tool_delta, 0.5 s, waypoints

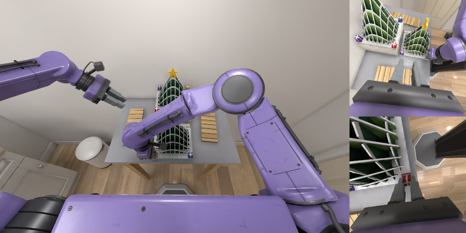R -108 577 185, 16 99 0, -1 0 -100, 18. L -224 369 338, 65 76 0, 0 1 -100, 24. Base. Head 0 54. Camera 1501, 0 81 58, 100 0 0

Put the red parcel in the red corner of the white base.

R499498506500500500496 L501500501500500501500 B500500500 E501499
